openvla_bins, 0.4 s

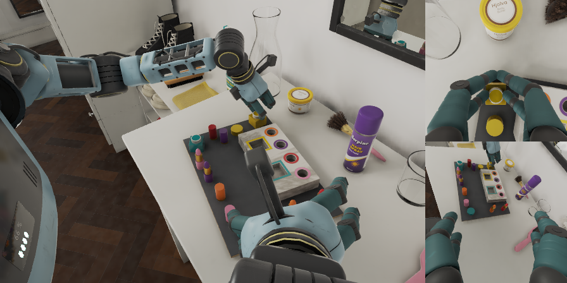R 92 88 361, 24 -4 97, 91 -34 -24, 112, tips 19 -66 131, 19 66 131, -19 66 131, -19 -66 131. L 135 -91 827, 45 50 74, 47 57 -67, 0, tips 19 7 131, 19 -5 131, -19 -18 131, -19 18 131. Camera 572, -10 -72 -69

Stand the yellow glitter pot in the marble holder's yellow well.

128 128 128 128 128 128 255 128 128 128 128 128 128 128 128 128 128 128 128 126 118 112 128 129 130 0 128 128 128 128 126 129 128 126 129 128 130 129
